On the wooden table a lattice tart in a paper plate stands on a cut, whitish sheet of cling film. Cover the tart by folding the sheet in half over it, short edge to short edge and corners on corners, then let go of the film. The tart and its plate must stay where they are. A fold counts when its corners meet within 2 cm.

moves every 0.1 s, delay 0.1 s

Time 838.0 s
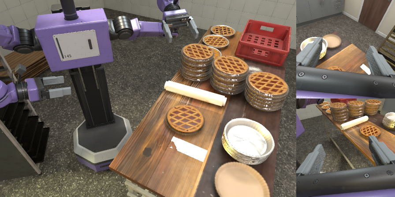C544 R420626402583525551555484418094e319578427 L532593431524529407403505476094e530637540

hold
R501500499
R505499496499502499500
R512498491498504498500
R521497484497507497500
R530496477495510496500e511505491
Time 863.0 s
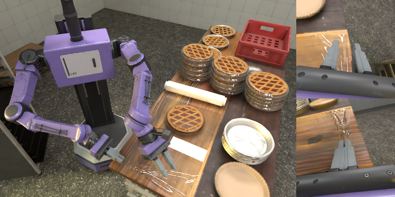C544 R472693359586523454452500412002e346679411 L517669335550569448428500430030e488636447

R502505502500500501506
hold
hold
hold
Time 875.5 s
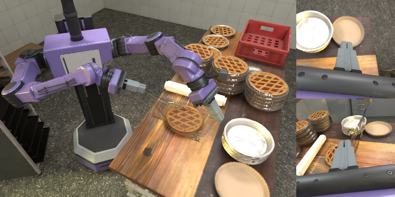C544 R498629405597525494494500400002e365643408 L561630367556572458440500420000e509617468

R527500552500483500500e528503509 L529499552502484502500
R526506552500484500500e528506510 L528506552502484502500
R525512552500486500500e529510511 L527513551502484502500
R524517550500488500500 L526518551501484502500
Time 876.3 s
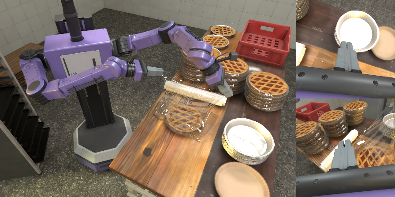C544 R516639440594526523524500403002e384649416 L580640403564575482473500404000e525617492

R518537539 L521537539501490502500
R517540537500499500500 L519540537501491502500
R516543534 L517544533501493501500
R515546530 L515547530501495501500
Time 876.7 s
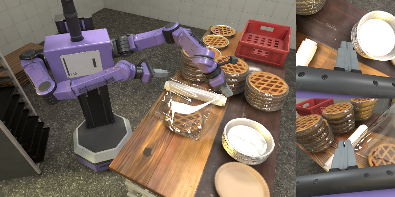C544 R522653453594526524525500403002e390654420 L587654416564576490484500401000e531624502

R512548526 L513549525
R510550522 L510550521
R507549515 L507548515500499500500
R504545510 L504544510
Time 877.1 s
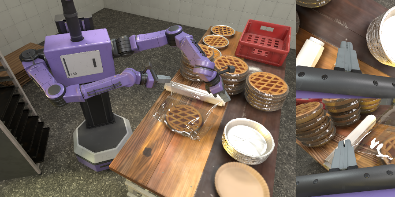C544 R526671461594526524525500403002e394664425 L591672424564577491486500401000e534632510

R501536505 L501536504
R499527502 L499528501
R499516501 L499516500
R499507500
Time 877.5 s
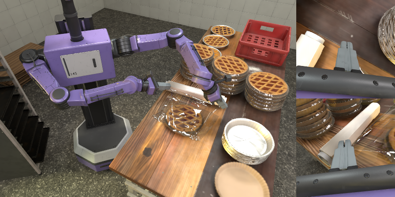C544 R527682462594526524525500403002e394670427 L591683425564577492487500401000e535636511

hold
hold
hold
hold
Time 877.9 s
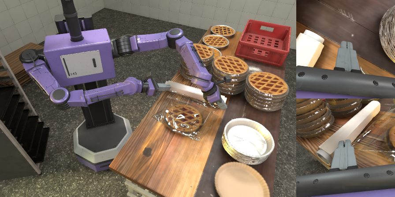C544 R527682462594526524525500403002e394670427 L591683425564577492487500401000e535636511

hold
hold
hold
hold
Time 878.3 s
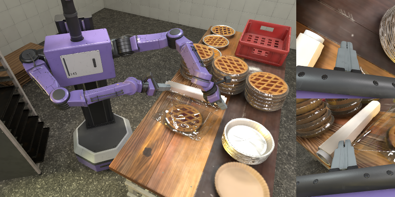C544 R527682462594526524525500403002e394670427 L591683425564577492487500401000e535636511

L500499500
hold
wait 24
R499508500500499503500 L499508498500501500500
R499516500499499505500 L498516496
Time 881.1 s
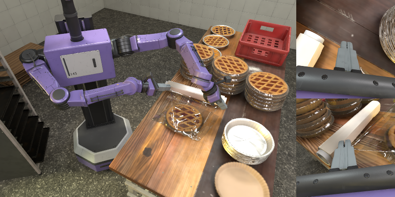C544 R527683462593526525526500403002e394670427 L591683425564577492486500401000e535636511

R499521499499499507500 L498522494
R499521499499500506500 L499522494
R499517500499500505500 L499518496
R499513500 L499514498
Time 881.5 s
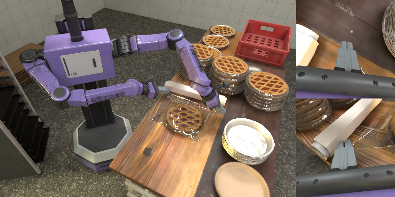C544 R526690462591533525526501403002e395668428 L591691423563577491486501401000e535637508

R499508500 L499508499
R499505500 L500505500
L500502500
hold
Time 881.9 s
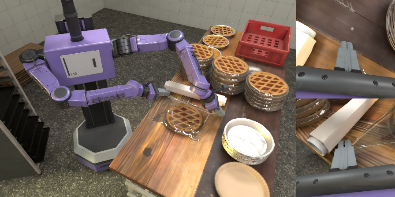C544 R526692462591534524526500403002e395669428 L591693423563577491486500401000e535637508

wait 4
R499499501
hold
hold
R499500501
hold
hold
R499500502500500500513 L500500502499500500515
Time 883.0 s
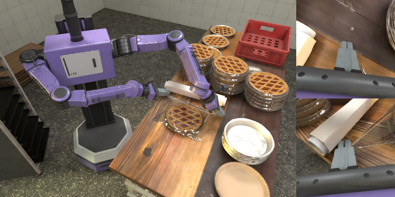C544 R526692462591534524526500403002e395669428 L591693423563577491486500401000e535637508

R499500503 L500500503
R499500503
L500499502
hold
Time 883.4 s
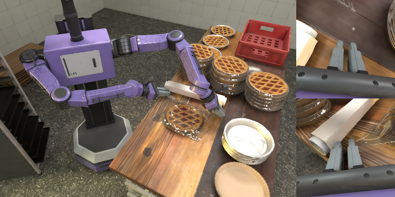C544 R526692463591534524526500403015e395669428 L591693424563577490486499401015e535638509

R499499500
R498497500 L499497500
R496495499 L498494500
R494492498 L496490500
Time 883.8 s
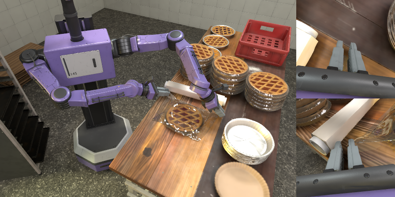C544 R526691463591534524526500403015e395669427 L591693424563577490486499401015e535638510

R491489498 L495487501
R490487498 L494485501
R490486498 L495484501
R493490499 L496489501
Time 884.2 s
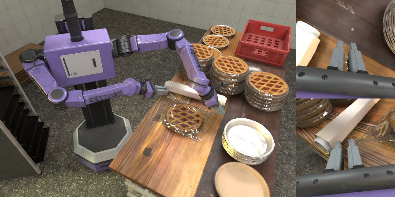C544 R522687462591534524526500403015e392668425 L589688424563577490486499401015e535637511

L498494500
hold
hold
L500500500
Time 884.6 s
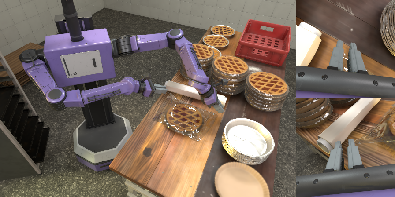C544 R522686462591534524526500403015e391667424 L589686424563577491486500401015e535637511

hold
hold
hold
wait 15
R501497499500501499497 L498494500
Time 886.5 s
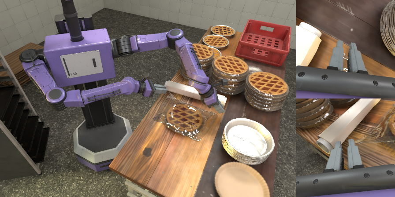C544 R522686462591534524526500403015e391667424 L589686424563577490486500401015e535637511

R504494499 L496488501500500500515
R512493498500502498497 L493479501
R519496497500502498497 L490474502501500500525
R519502497500502498500 L489467502
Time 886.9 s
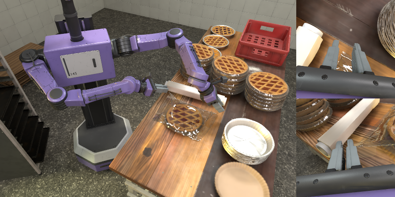C544 R525684461592533523524500403007e394667426 L587680424563577490486500401055e535635512

R513507497500502498497 L487463502500500500525
R506512498 L486461501
R501515499 L486462501500500500514
R499516501 L488467501
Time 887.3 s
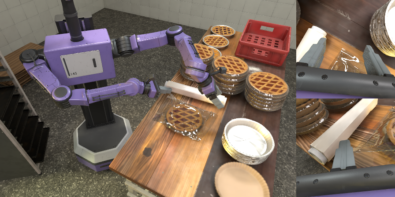C544 R529688461593531521522500403000e396669429 L582667425563577490486499401094e534632513

R499514501 L490472502
R500511500 L493480501
R500507500 L495485501
R500504500e500505502 L497491500
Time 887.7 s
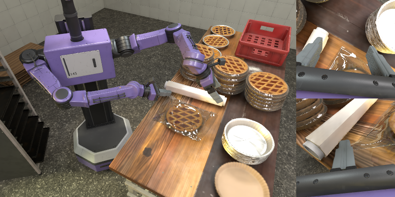C544 R529692461593531521522499403000e396671430 L579659425563577491485500401094e533629513

L498494500
R500501500
hold
hold
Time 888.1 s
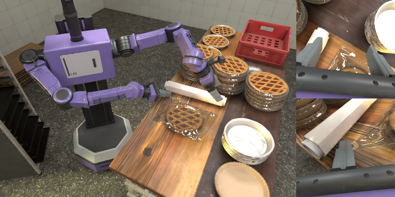C544 R528693461593531521522499403000e396672430 L579658425563577491485500401094e533628513

hold
R499500500
hold
L500501501
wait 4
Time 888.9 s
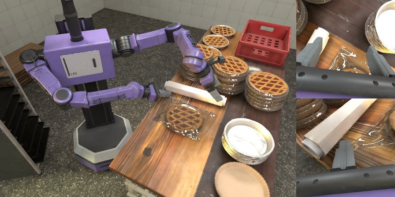C544 R528693461593531521522500403000e396673430 L579658426563577491486500401094e533628513

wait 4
R500500500501500500500
R500501500
R500502500
hold
R499502500
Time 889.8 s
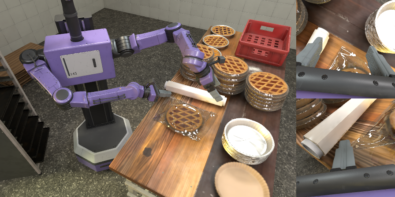C544 R528693461593531521522500403000e396673430 L579658426563577491485500401094e533628513

R500500500
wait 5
R499499500
R499498501
R497498501
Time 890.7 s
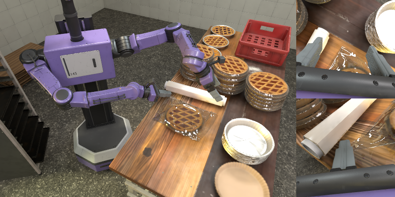C544 R528693461593531521522500403000e396673430 L579658426563577491486500401094e533628513

R495498503
R492499504
R489500506
R487500507
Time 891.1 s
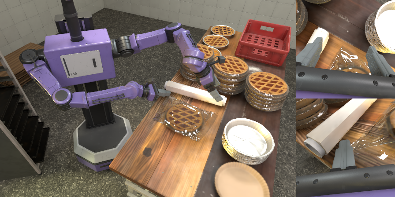C544 R527692462593531521522500403000e394674429 L579658426563577491485500401094e533628513

R486499507
R486496506
R487494505
R488491503
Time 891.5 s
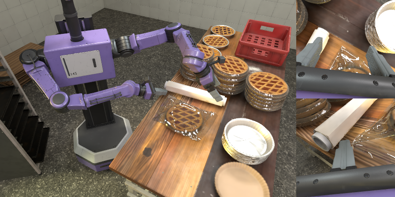C544 R522692464593531521522500403000e390677427 L579658426563577491485500401094e533628513

R490489502
hold
R497495500
hold
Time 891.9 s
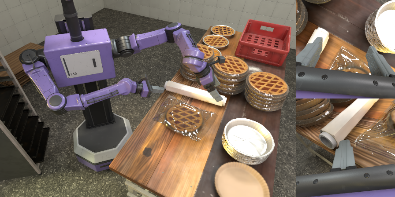C544 R518689465593531521522500403000e388677425 L579658426563577491485500401094e533628513

hold
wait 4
R501501500
hold
hold
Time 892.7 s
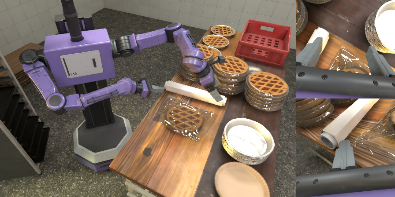C544 R519689464593531521522500403000e388677425 L579658426563577491486500401094e533628513

hold
R499499500
hold
hold
hold
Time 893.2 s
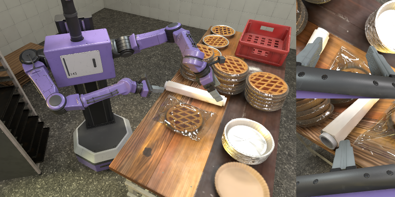C544 R519689464593531521522500403000e388677425 L579658426563577491486500401094e533628513

R500500500
hold
R496497499499500501500
R490491497499500503525
R482484494498501505500
R475478491498501507540
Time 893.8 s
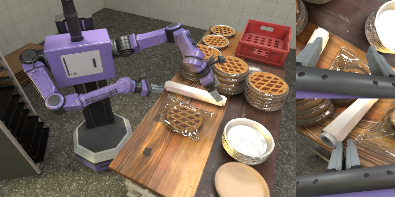C544 R516686463592534521522500402025e387674423 L579658426563577491485500401094e533628513

R470473490498502509530
R467470488498502510530
R466469489498502510500
R467471489498502510514
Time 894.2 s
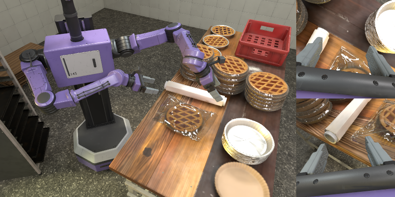C544 R505676459588544517520500402080e380663415 L579658426563577491485500401094e533628513

R472476491499502508500
R478480493499501507500
R485487495
R491491497499500503500
